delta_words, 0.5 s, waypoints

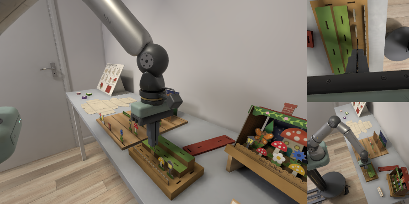R -3 232 356, -1 100 0, -80 0 -60, 2. Base. Camera 315, 0 30 95, 100 1 0

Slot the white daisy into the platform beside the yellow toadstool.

R right 3 down 17 near 4 tipaway 0 close 1 B500500500
